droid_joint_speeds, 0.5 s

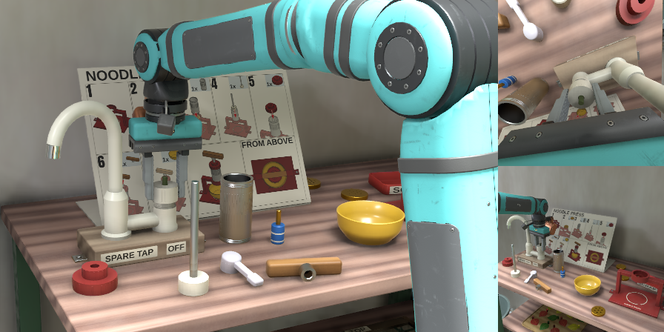R joints 8 8 95 0 77 16, 731 -96 100, 0 0 -100, 41 91 0, 42. Camera -227 665 515, 68 -68 -29, -70 -72 4

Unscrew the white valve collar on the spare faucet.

[0.00, 0.00, -0.01, -0.01, 0.01, -1.88, 0.71]
